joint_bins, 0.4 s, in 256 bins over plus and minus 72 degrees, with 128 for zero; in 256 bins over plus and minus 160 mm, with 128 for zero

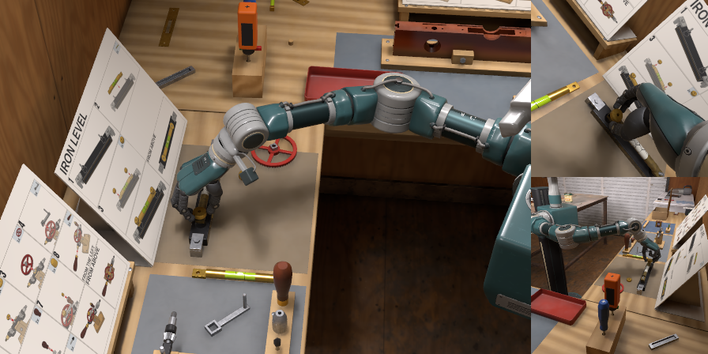R joints 91 6 -80 58 78 -63 12, 685 132 62, 0 -1 -100, 75 66 0, 26, tips 16 27 124, 24 68 126, 6 68 125, -9 41 58, -22 40 52. Torso joints 558. Base. Camera 29 1102 1426, 31 -60 -74, -89 -45 -1

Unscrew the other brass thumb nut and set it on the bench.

130 114 125 125 92 94 212 51 127 132 128 128 128 128 128 123 128 127 128 134 129 127 134 128 128 128 128
